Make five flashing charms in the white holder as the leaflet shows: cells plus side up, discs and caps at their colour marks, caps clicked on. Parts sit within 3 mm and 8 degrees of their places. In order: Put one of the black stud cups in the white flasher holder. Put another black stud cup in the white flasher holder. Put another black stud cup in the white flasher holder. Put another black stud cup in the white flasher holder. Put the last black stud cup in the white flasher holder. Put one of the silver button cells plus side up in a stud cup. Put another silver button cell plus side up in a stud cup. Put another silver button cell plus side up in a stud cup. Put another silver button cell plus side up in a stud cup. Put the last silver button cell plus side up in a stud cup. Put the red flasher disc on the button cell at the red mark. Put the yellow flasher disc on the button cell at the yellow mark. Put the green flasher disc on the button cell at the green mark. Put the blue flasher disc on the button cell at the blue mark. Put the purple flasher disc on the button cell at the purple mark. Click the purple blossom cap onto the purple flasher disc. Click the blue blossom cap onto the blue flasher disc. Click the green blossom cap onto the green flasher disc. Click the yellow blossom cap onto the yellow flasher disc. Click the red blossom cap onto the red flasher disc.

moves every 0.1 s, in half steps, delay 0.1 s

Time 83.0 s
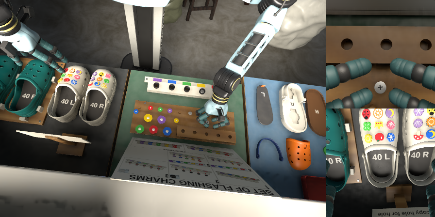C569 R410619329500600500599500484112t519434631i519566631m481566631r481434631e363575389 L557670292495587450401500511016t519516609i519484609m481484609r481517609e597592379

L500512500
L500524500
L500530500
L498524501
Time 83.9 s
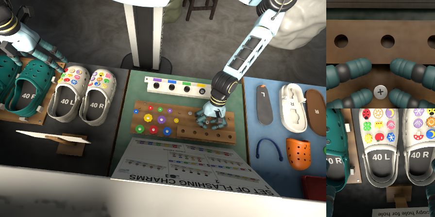C569 R410619329500600500599500484112t519434631i519566631m481566631r481434631e363575389 L557676292495587450401500511016t519516609i519484609m481484609r481517609e596593377

Lt500495500i500505500
Lt500495500i500505500m500505500r500495500
Lt500495500i500505500m500505500r500495500
Lt500495500i500505500m500505500r500495500
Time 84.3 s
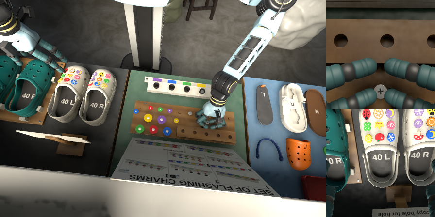C569 R409619329500600500599500484112t519434631i519566631m481566631r481434631e363575389 L557676292495587450401500511004t519510609i519489609m481489609r481511609e596593377

L500504500500500500500t500496500i500505500m500500499r500501500
L500504500t500499499i500501499m500503498r500497498
Li500501498
L501500502t500500498
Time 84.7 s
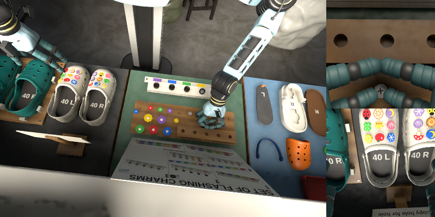C569 R409619329500600500599500484112t519434631i519566631m481566631r481434631e363575389 L557675292495587451401500511000t519506610i519493610m481489609r481511609e596593377

L501486502
L499468503
L495454510500502500500m500503498
L487452522500504500500r500497498
